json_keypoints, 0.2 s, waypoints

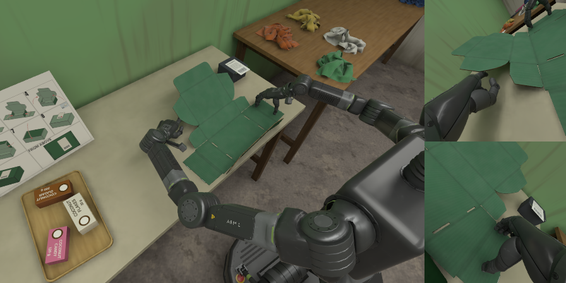R 593 -243 797, 2 0 -100, 89 45 2, 80, tips 15 -2 125, 21 94 125, 4 92 126, -13 94 122, -27 93 108. L 660 231 792, 20 -24 -95, -61 73 -31, 0, tips 39 -83 86, 18 -136 104, 5 -41 64, -10 -38 58, -21 -38 55. Base. Camera 62 534 1644, 46 -40 -79, -55 -83 10
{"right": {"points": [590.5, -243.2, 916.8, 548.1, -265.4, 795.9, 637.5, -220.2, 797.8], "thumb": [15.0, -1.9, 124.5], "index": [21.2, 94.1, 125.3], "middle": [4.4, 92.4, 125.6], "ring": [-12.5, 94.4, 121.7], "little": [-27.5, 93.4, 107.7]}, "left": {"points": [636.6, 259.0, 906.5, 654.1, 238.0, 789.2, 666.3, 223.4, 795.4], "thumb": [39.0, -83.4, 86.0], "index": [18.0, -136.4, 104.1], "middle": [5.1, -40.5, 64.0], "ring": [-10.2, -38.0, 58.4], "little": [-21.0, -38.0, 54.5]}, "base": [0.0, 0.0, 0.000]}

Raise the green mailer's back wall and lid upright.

{"right": {"points": [588.1, -242.8, 896.2, 550.8, -262.0, 775.9, 626.9, -223.0, 776.5], "thumb": [16.0, 9.6, 125.5], "index": [21.2, 94.3, 125.5], "middle": [4.2, 101.7, 126.7], "ring": [-12.5, 94.6, 121.7], "little": [-27.2, 95.4, 106.9]}, "left": {"points": [634.9, 256.0, 907.0, 653.8, 235.8, 789.9, 666.0, 221.1, 796.1], "thumb": [39.3, -83.5, 86.0], "index": [32.2, -146.4, 93.5], "middle": [5.1, -40.6, 64.0], "ring": [-9.9, -37.4, 58.9], "little": [-20.6, -37.8, 54.7]}}
